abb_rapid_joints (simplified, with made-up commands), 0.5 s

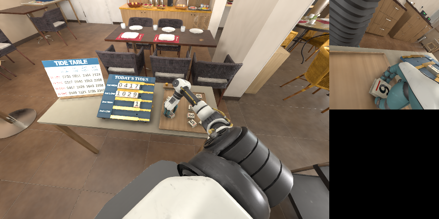R joints 17 42 79 78 -99 -90, 397 -406 20, 0 0 -100, 3 100 0, 38, tips 15 20 125, 24 72 126, 7 72 126, -10 40 66, -21 39 59. Torso joints 359. Base. Head -40 50. Camera 64 -55 674, 47 -41 -78, -64 -77 2
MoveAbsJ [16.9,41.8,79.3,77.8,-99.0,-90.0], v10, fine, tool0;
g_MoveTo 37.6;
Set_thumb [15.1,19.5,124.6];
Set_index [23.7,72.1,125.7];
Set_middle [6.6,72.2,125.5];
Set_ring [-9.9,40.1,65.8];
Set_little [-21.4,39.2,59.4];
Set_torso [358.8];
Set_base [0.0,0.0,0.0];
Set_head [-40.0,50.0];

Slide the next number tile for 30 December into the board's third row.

MoveAbsJ [17.0,42.8,80.4,78.9,-99.4,-88.8], v20, fine, tool0;
g_MoveTo 20.0;
Set_thumb [16.7,43.9,117.6];
Set_index [22.8,61.1,122.7];
Set_middle [5.6,62.3,121.6];
Set_ring [-9.9,40.1,61.9];
Set_little [-20.4,39.2,56.4];
Set_head [-39.8,49.9];
